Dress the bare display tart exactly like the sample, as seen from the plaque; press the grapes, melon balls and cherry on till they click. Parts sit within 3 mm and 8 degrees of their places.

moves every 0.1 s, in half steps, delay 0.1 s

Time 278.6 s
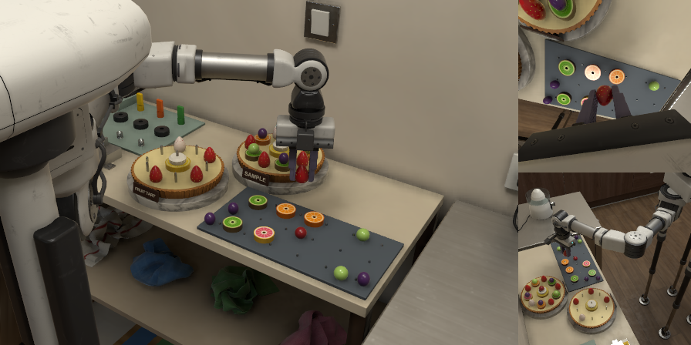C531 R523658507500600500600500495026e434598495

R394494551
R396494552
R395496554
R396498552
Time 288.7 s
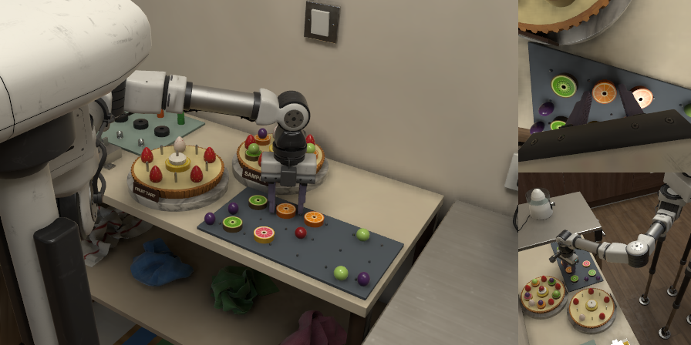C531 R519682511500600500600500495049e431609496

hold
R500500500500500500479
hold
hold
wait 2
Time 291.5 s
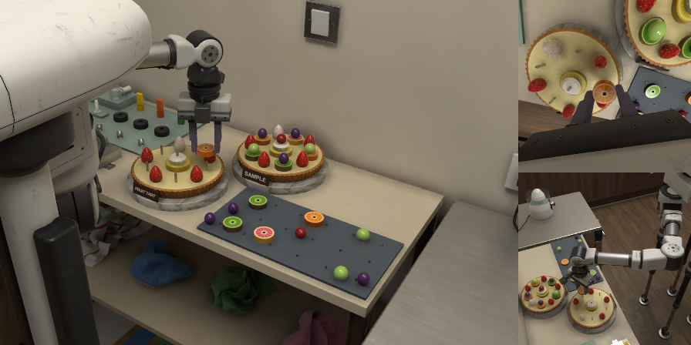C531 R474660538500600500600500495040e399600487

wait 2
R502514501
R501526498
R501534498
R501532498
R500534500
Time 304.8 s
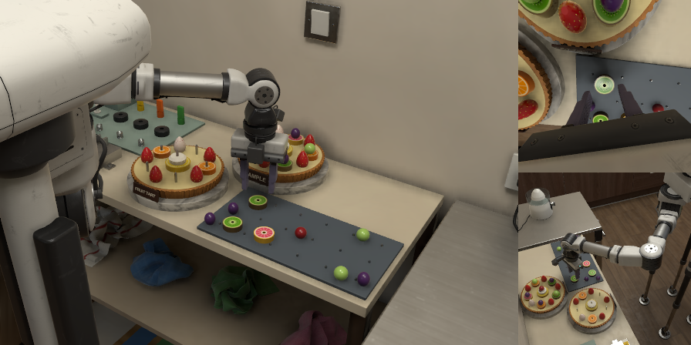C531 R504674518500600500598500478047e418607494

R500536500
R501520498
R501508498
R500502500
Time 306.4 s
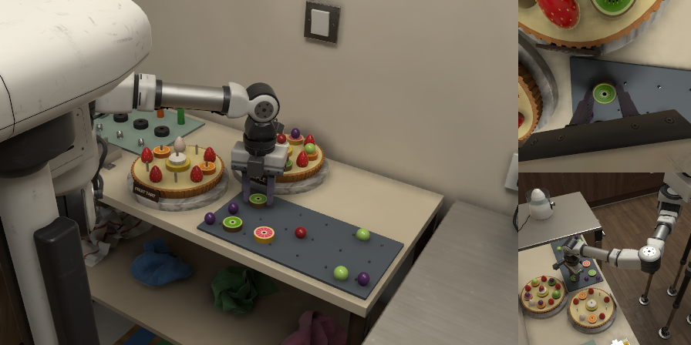C531 R504679518500600500598500478040e418610494

R463416511
R440416519
R420430525
R403450528e420482471
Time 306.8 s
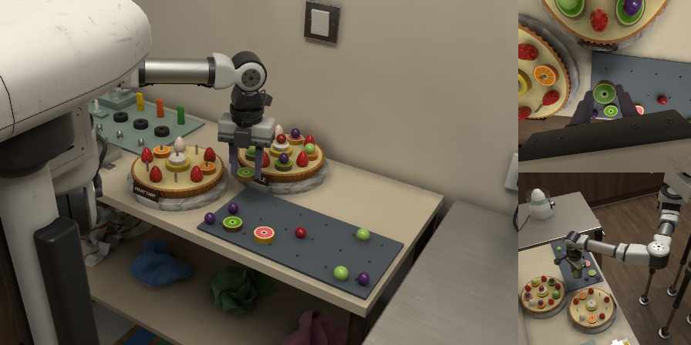C531 R495664521500600500598500478040e412602492

R396464530
R392478532
R390486533
R390492533
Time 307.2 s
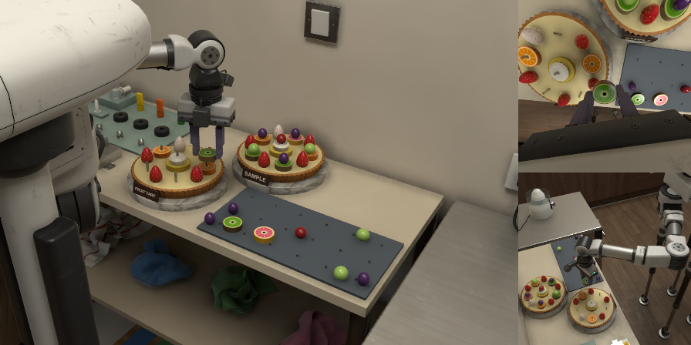C531 R476657526500600500598500478040e396598486

R391496531
R393502531
R399506530
R421514523
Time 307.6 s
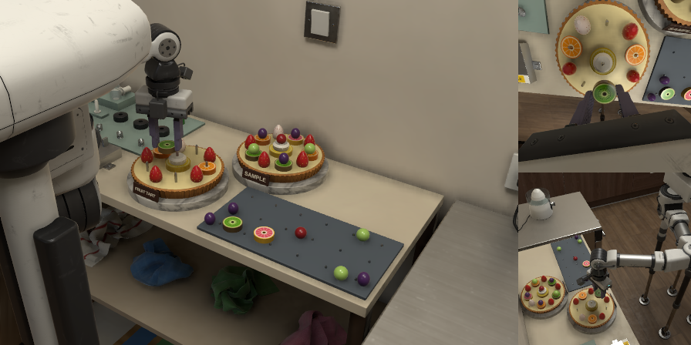C531 R451656533500600500598500478040e382598477

R447520517
R474520509
R491514503
R500508500
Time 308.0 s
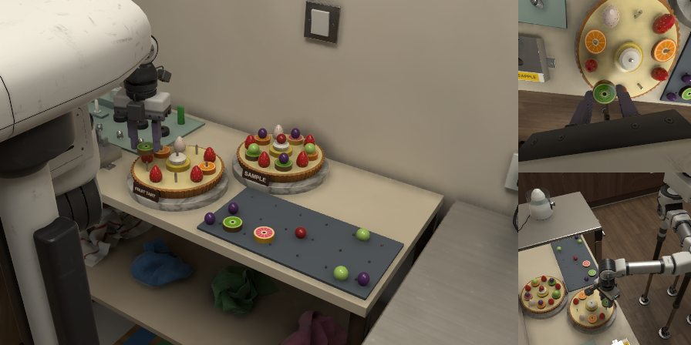C531 R441659536500600500598500478040e377600473

hold
hold
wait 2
R501514498
R501526498
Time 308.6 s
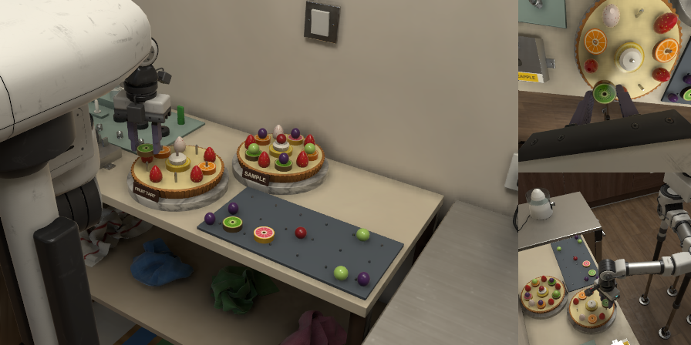C531 R441660536500600500598500478040e377601473

R500534500
R500532500
R500536500
R501536498
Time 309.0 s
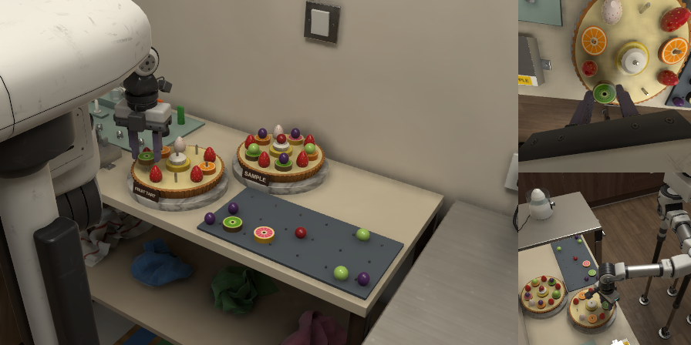C531 R441665536500600500598500478040e377604473

R500528500
R500518500
hold
hold
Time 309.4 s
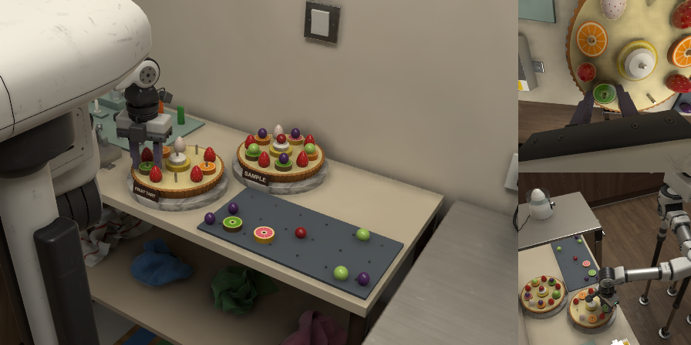C531 R441672535500600500598500478040e377606473

R500502500500500500510
R500502500500500500507
hold
hold
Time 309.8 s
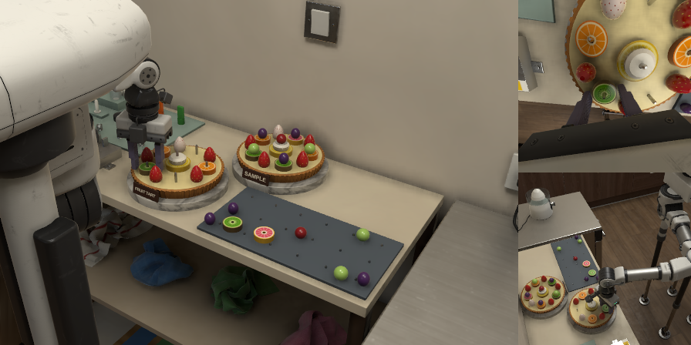C531 R441672535500600500598500478050e377606473

R500496500
R500482500
R500466500
R505448496
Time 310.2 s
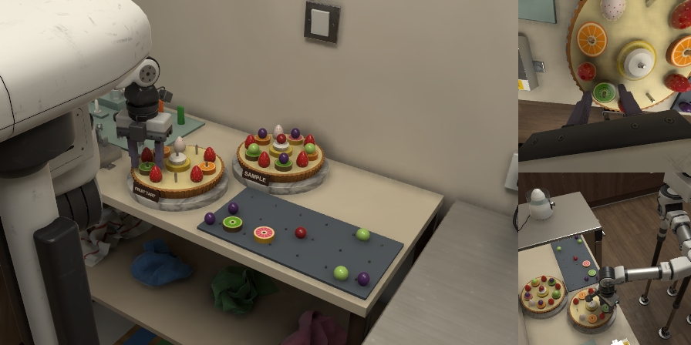C531 R441670535500600500598500478047e377606473

R512438489
R539446471500498500500
R566464454500496500500
R585480440
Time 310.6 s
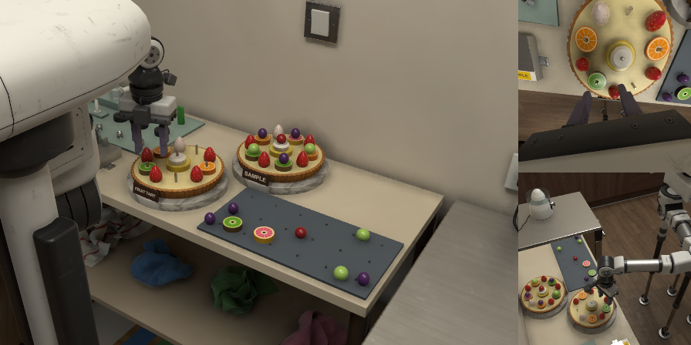C531 R445660533500600500598500479047e377600473

R589490435500496500500
R590496433e535502527
R590500433498498499500e543502530
R590502433498498499500e549500531
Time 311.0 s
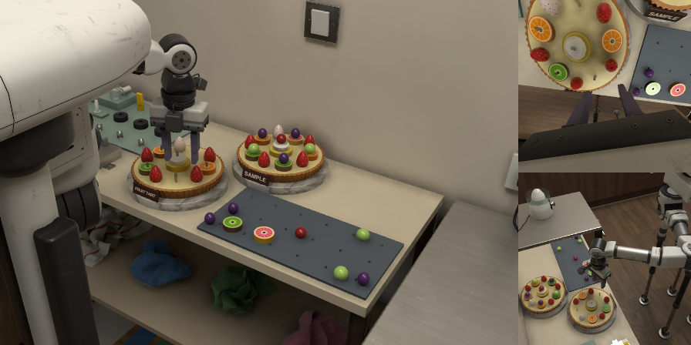C531 R465657519500600500598500481047e383598478

R590504433500496500500
R590506433
R589510435498498499500
R589514435498498499500
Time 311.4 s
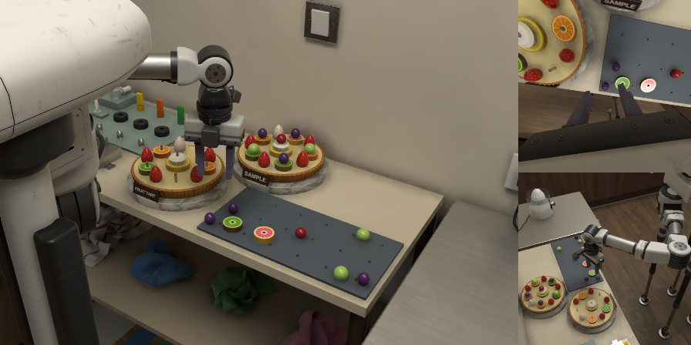C531 R482658507500600501599501483047e395597485

R588518437498496499500
R584528439
R574538446500498500500
R552542463500498500500
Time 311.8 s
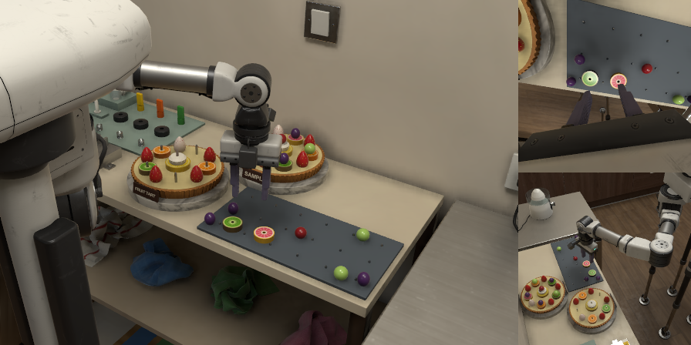C531 R500662494500600500599500485047e410598491

R529540479
R510530492
R502518497
R500508500
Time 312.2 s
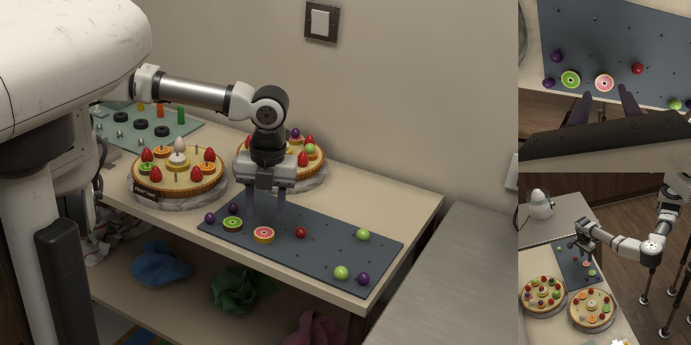C531 R507670489500600500599500486047e418602494

hold
hold
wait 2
R500514500
R498530499
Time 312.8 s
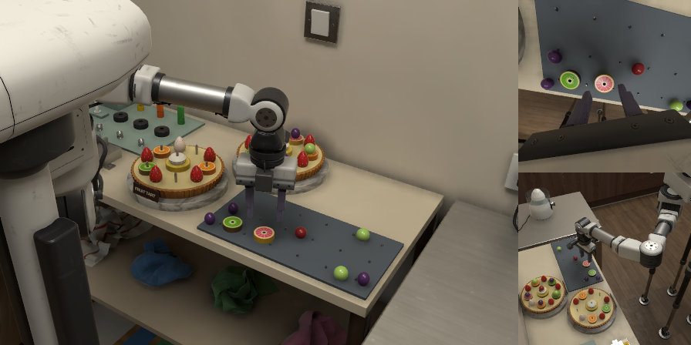C531 R507671489500600500599500486047e418603494

R498544499
R498546499
R500536500
R500520500
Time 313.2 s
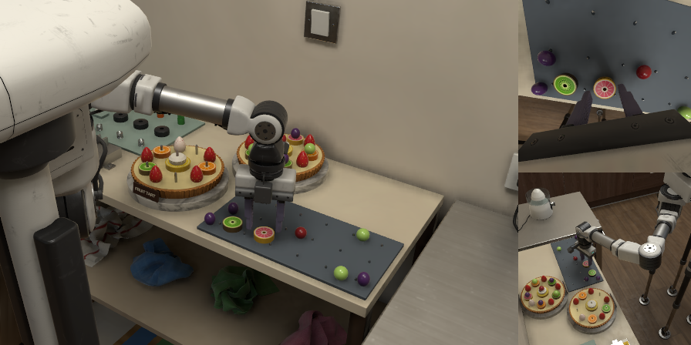C531 R507677489500600500599500486047e418606494

R500508500
hold
hold
R500500500500500500481
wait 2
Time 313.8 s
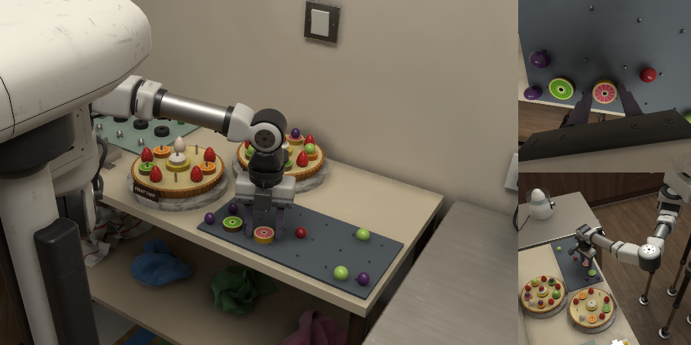C531 R507681489500600500599500486047e419608494

hold
hold
hold
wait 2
R500482500500496500500
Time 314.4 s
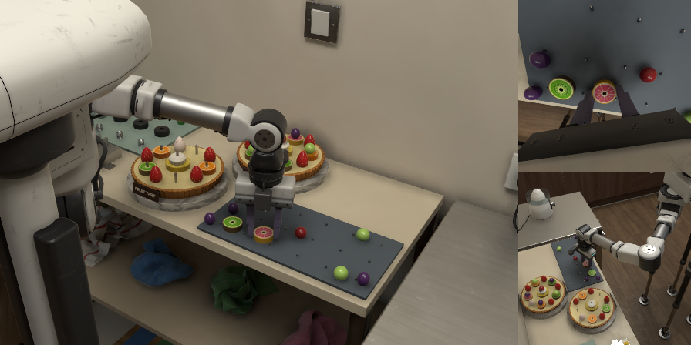C531 R507681489500600500599500486040e419608494

R498460503500492500500
R489434519500488500500
R478418538500486500500e474464492
R466420564500484500500e462468488
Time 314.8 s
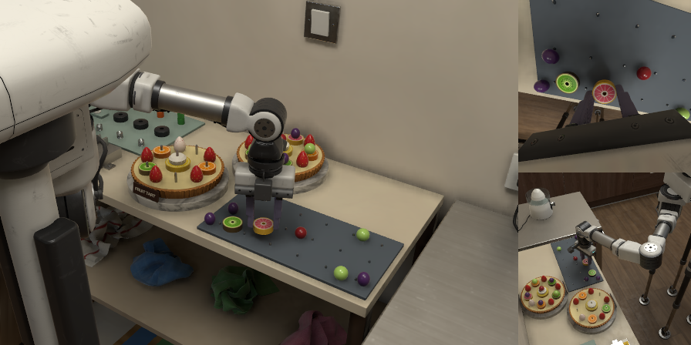C531 R507676489500600500599500490040e417604494

R455436579500486500500
R449454591500486500500
R446466596500484500500
R443478599502484501500
